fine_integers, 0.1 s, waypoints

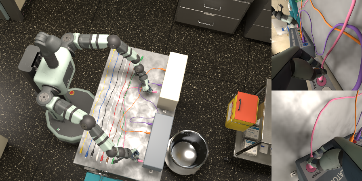R 696 -373 50, 72 -37 -59, -2 84 -54, 0, tips 19 31 105, 13 51 107, 6 37 56, -9 35 49. L 672 130 49, 72 3 -70, -4 100 0, 0, tips 15 -29 105, 14 -45 106, 6 -37 57, -8 -35 50. Base. Camera 714 -696 2026, -7 38 -92, 97 25 2
69578,-37312,5021,-3034,22616,-6582,0,1884,3135,10451,1306,5098,10656,561,3653,5595,-852,3491,4949,67189,13023,4860,-477,23416,177,0,1451,-2949,10549,1358,-4543,10598,564,-3663,5679,-841,-3465,5031,0,0,0

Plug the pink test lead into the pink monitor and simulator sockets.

69740,-37294,4986,-3007,22609,-6598,128,1631,3830,10292,1429,4290,10427,556,3653,5744,-854,3493,4940,67219,13038,4794,-478,23410,174,14,1499,-3753,10340,1377,-4273,10445,563,-3667,5653,-842,-3468,5004,8,3,1
